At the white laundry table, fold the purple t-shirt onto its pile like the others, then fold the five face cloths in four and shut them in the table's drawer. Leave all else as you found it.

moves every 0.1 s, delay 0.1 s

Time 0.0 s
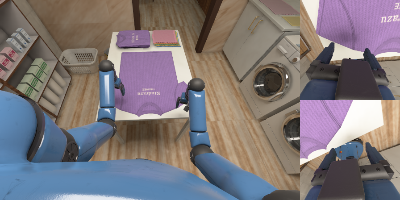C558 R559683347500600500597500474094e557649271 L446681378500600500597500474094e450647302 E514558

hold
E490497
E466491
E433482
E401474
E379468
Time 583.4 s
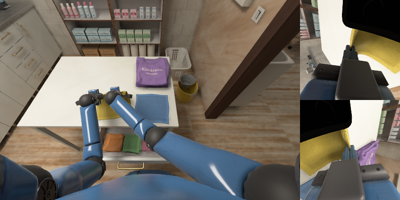C555 R448679392490570571490428569005e509629294 L416679388489570571510571431004e442655271 E500555

L500500500501500500500
hold
hold
hold
hold
R501500496500500500500 L501501496499499500500
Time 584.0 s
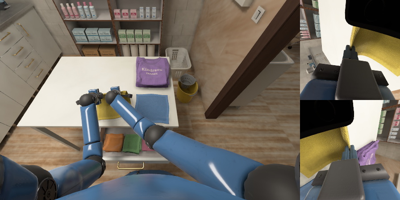C555 R448679393490570571490428569005e509629295 L416679389490570571510572431004e442655271 E500555

R502501492498499500500 L502502492498499500500
R504503487497499499500 L504503487497499499500
R506504484497499499500 L506504482497499499500
R507506482497499499500 L506505481497499500500
R506506482498499500500 L506507481497499500500
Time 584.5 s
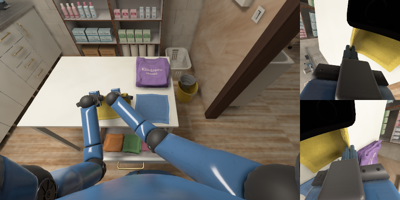C555 R450681387490573568488432572005e512634290 L418681382489573567512568428004e443656266 E500555

R505508484499500500500 L505507483
R505510485 L504509484
R504511485 L503511485501500500500
R503512485 L503512486
R503512486501500500500 L503512486501500500500
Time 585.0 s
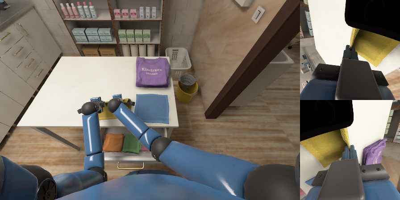C555 R452686378490574566488433573005e516640284 L420687373489574566512567427004e446657257 E500555

R504512488502499500500 L503512487501500500500
R503513489503499500500 L503513488502500500500
R502513488503500500500 L502514489503500500500
R502513489503500500500 L502513489504500500500
R502513490504500501500 L502512490504499501500
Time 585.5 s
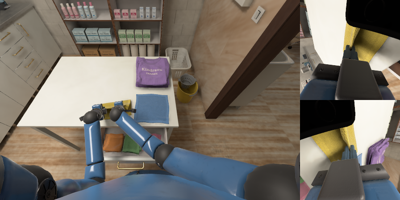C555 R453693371489571569488430570005e520645278 L421694367489571569511570429004e448658248 E500555

R502510492 L501510492503499501500
R501507495502500500500 L501507495502500500500
R500502498502500500500 L500503498502500500500
hold
hold
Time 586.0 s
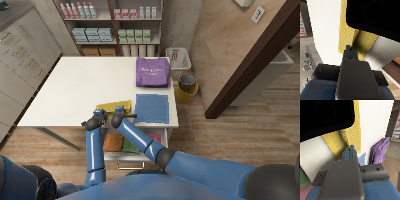C555 R454697369489568572489427567005e521646275 L422698364488568572511573433004e449658244 E500555

hold
R501499500500500500510 L500499499500500500510
R501499499500500500509 L500498498
R501498498 L500497498
R501497497500500500509 L501497497500500500519
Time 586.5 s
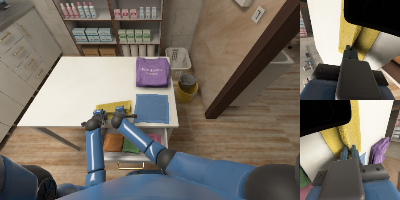C555 R454697368489568572489427567014e522646275 L422697363488568572511573433012e449658243 E500555

R501497496 L501497496
R501497496500500500516 L501497496500500500507
R501497495 L501497496
R501497494500500500517 L501498494
R501496491 L501497490
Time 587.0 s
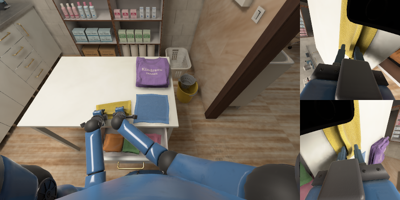C555 R455695366489568572489427568031e523648273 L422696361488568572511573433031e450658241 E500555

R501496488 L502495487
R502495486499500500500 L502494485499500500500
R502493485 L502493484498500500500
R503493486498500499500 L503493486498500500500
R503493488497500499503 L503493490498500499503
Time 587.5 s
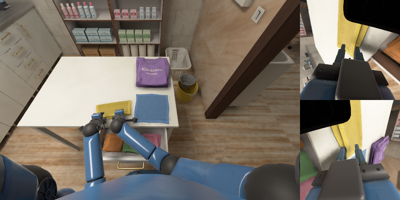C555 R456692358489570571489428569031e526650269 L424692353488570571511572431031e451657234 E500555

R506492491496500499500 L503493495496499497500
R509490493496501499505 L502491499495497496506
R514488494494501499500 L502490501494494494500
R517488495492502499506 L503490501492492492500
R520487496491502498500 L503489501491491490500
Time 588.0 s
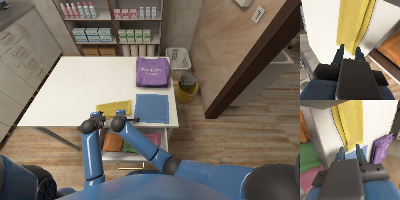C555 R462687354491577563489436576039e529651268 L425688352490578562523562425037e450657239 E500555

R521487496491502498500 L503489500491490490505
R519488496491502498500 L502490500491490491500
R517490497492502498503 L502492500492491493500
R513492499494502499500 L501494501494493495500
R508495499496501499500 L501496501496495496500
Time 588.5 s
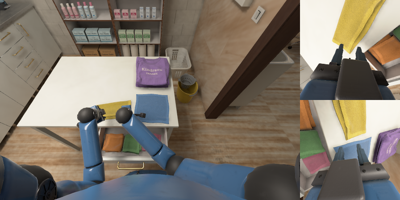C555 R472680352495586550490449586042e531651270 L426683352493588547546545423042e447658250 E500555

R504497499 L501498500
hold
L500499499500500500500
hold
L500500500
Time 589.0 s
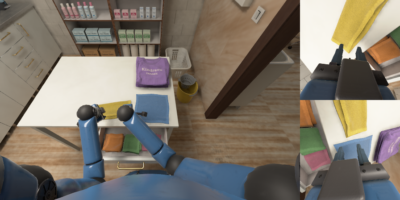C555 R472680352496587550490450586042e531651270 L426682352493588546547544423042e447658251 E500555

R501500501 L500500501500499499500
R502500501 L501500501499498499500
R505500501499501500500 L502500502499496498500
R507500502498501500500 L502501503499494496500
R509500503498500500500 L503501504498492495500
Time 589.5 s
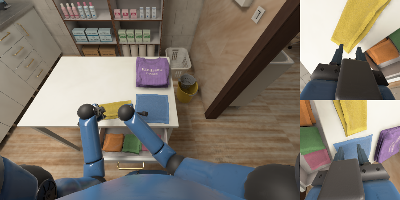C555 R474680353496587548491451587042e531651270 L427683353494589545553541426042e447658253 E500555

R511500504498500500500 L503501505497490495503
R513500504497501500500 L504501505497488494500
R514500504497501500500 L504501505497487493500
R516500505497501500500 L505501506497486493500
R517500506496501500500 L505502507496486493500
